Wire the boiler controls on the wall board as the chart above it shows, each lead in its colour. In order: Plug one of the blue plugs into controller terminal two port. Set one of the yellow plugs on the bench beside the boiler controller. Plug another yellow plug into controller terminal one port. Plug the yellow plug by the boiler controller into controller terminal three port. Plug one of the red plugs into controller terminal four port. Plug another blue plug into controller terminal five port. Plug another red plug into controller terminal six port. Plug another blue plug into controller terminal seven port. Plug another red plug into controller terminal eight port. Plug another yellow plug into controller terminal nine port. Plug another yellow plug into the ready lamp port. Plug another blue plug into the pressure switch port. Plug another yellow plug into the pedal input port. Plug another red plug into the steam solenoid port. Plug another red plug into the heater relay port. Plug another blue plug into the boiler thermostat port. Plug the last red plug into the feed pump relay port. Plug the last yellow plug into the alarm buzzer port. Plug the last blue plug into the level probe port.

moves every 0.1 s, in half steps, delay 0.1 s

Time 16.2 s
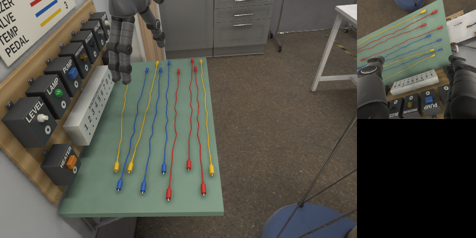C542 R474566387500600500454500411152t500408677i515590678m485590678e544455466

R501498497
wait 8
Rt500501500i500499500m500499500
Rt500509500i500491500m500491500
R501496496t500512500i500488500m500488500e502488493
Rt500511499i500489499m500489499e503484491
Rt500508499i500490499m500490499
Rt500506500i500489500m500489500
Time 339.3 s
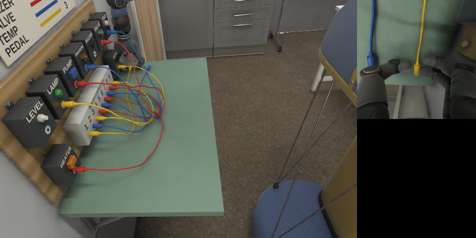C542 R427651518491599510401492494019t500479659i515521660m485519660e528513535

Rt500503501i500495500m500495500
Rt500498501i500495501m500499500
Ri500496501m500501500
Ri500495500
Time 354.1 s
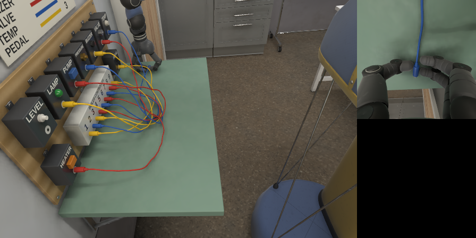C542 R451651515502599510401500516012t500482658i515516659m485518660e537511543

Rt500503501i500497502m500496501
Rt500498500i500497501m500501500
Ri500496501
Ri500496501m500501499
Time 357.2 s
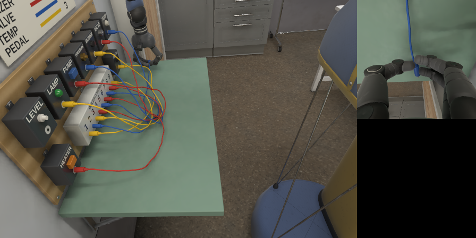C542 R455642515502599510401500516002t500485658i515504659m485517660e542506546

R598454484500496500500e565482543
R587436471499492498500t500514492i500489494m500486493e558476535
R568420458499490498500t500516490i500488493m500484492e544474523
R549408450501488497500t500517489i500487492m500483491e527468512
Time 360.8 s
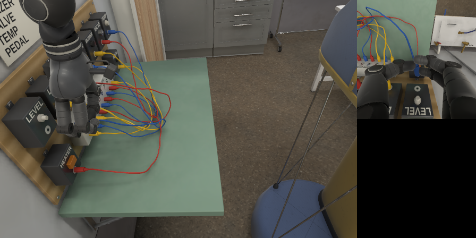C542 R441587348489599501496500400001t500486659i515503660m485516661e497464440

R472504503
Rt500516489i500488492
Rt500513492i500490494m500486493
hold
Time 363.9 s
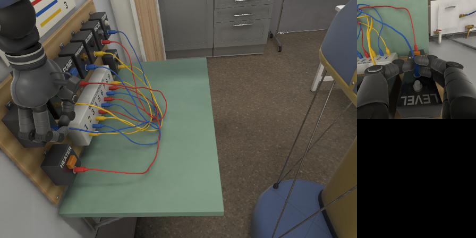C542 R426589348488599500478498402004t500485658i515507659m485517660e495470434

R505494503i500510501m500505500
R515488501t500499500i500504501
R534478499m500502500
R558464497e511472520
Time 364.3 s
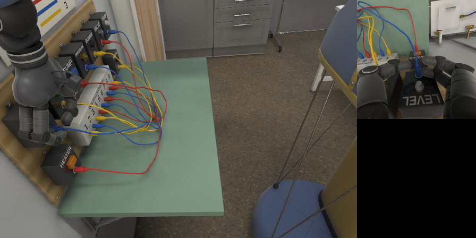C542 R427589349489599500478498402023t500477659i515521660m485522660e495470435

R579452497t500497500i500504500m500503500e515462525
R596450491502496499500t500496500e517462524
R606456488501490497500e516466522
R609466480501486497500e513472514
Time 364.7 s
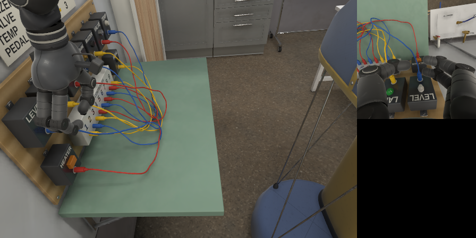C542 R442580348488599500479498402027t500475659i515524660m485525660e498461441

R611472477503484497500e513474506
R612476477503484497500e513474500
R607476479503484497500e511476496
R587480483501488497500e508484497
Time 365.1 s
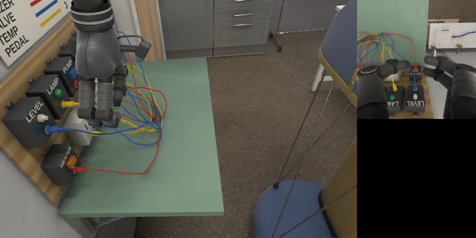C542 R465574344488599500490499401029t500473659i515525660m485525660e502454443

R561486488501492497500
R533494493
R511498496501498497500
hold
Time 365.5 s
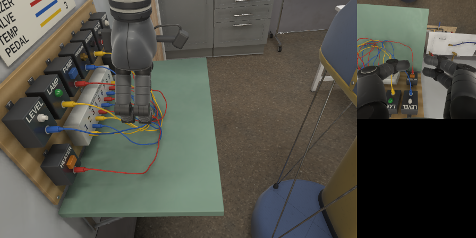C542 R478571342489599500496500400029t500473659i515525660m485525660e504451443

hold
hold
hold
hold
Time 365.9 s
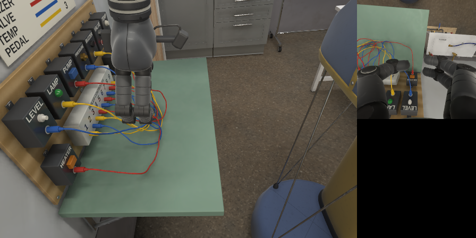C542 R478571342490599501496500400029t500473659i515525660m485525660e503451443

hold
hold
hold
hold
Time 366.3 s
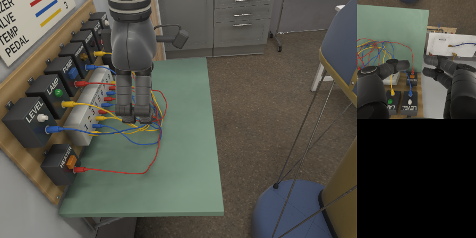C542 R478571342490599501497500400029t500473659i515525660m485525660e503451443

hold
hold
hold
hold
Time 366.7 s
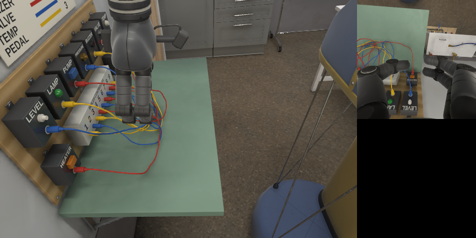C542 R478571342490599501497500400029t500473659i515525660m485525660e503451443

done
